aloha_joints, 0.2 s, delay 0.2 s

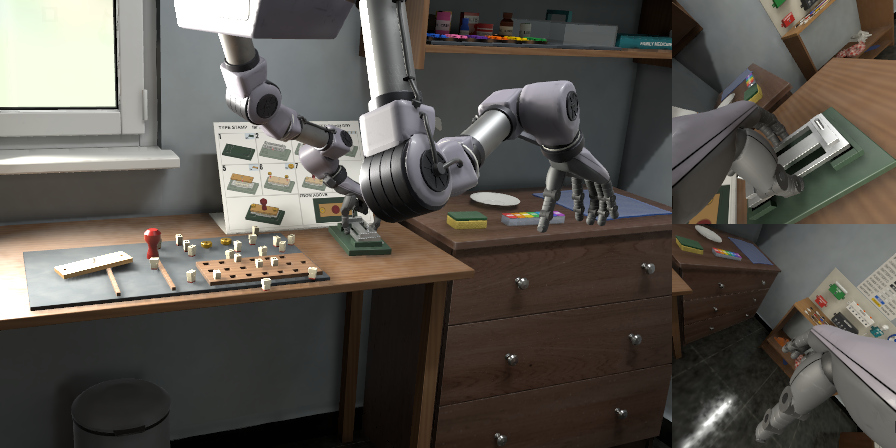R joints -19 28 129 16 -71 18, 384 -349 1072, 0 0 -100, 100 0 0, 96, tips 15 -12 123, 26 105 124, 5 106 125, -16 106 122, -40 102 103. L joints 22 14 48 50 -39 -56, 551 348 842, 9 -4 -100, -91 41 -9, 52, tips 16 -11 125, 23 -78 125, 5 -79 125, -12 -43 56, -28 -40 51. Torso joints 668. Base. Camera -687 -1052 1413, 61 74 -29, 78 -62 6
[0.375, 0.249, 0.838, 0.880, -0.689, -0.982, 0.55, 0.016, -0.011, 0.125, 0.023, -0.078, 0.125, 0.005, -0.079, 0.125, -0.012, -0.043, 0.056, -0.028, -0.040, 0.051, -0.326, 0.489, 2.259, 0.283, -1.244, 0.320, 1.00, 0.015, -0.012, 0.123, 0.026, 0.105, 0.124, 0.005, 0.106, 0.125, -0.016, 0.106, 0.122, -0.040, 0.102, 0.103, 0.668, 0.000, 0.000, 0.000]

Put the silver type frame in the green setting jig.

[0.364, 0.247, 0.855, 0.840, -0.694, -0.954, 0.39, 0.018, -0.038, 0.121, 0.021, -0.059, 0.121, 0.005, -0.071, 0.123, -0.012, -0.043, 0.056, -0.028, -0.041, 0.050, -0.324, 0.486, 2.259, 0.282, -1.245, 0.318, 1.00, 0.015, -0.012, 0.123, 0.026, 0.105, 0.124, 0.005, 0.106, 0.125, -0.016, 0.106, 0.122, -0.040, 0.102, 0.103, 0.668, 0.000, 0.000, 0.000]
